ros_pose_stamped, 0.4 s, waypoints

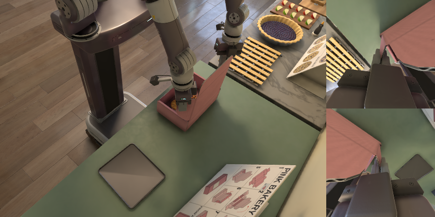R 485 -124 171, 9 10 -99, 69 -73 -1, 7. L 483 150 170, 9 -9 -99, -68 -74 1, 7. Base. Camera 734 -599 876, -34 48 -81, 76 64 7
right_pose: {position: {x: 0.4850, y: -0.1245, z: 0.1708}, orientation: {x: -0.927, y: -0.369, z: -0.062, w: 0.028}}
right_gripper: {position: 0.0068}
left_pose: {position: {x: 0.4835, y: 0.1502, z: 0.1705}, orientation: {x: 0.930, y: -0.362, z: 0.061, w: 0.027}}
left_gripper: {position: 0.0071}
base: {forward: 0.0000, left: 0.0000, turn_left: 0.000}

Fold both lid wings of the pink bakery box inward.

right_pose: {position: {x: 0.4729, y: -0.0987, z: 0.1711}, orientation: {x: -0.997, y: -0.048, z: -0.065, w: 0.003}}
right_gripper: {position: 0.0063}
left_pose: {position: {x: 0.4720, y: 0.1243, z: 0.1711}, orientation: {x: 0.997, y: -0.034, z: 0.066, w: 0.004}}
left_gripper: {position: 0.0069}
base: {forward: 0.0007, left: 0.0007, turn_left: 0.000}
